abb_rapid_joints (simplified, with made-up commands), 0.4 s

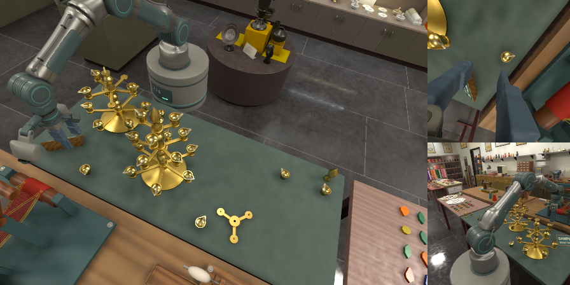R joints -5 47 68 1 63 69, 718 62 160, 3 1 -100, 90 44 3, 50. Torso joints 158. Base. Camera 874 710 878, -53 -26 -81, -54 84 9
MoveAbsJ [-5.0,46.9,68.1,0.7,63.3,68.5], v10, fine, tool0;
g_MoveTo 50.0;
Set_torso [158.4];
Set_base [0.0,0.0,0.0];

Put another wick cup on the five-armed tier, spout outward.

MoveAbsJ [-6.2,54.3,62.6,-0.4,61.7,112.5], v200, fine, tool0;
